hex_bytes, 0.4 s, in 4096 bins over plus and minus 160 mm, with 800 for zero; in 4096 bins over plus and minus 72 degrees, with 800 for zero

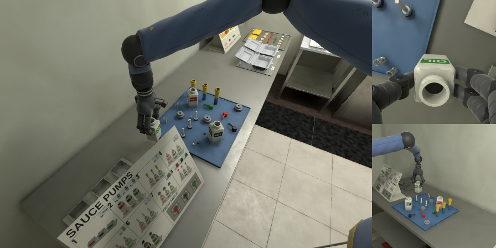R -152 598 539, 1 100 0, -31 1 -95, 50, tips 0 -36 176, 15 36 178, -15 36 178. Base. Camera 729, 0 74 67, 100 -1 0

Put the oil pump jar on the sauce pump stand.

656D1E7037F67FF8DCC5B800800800800800800800800800800800800
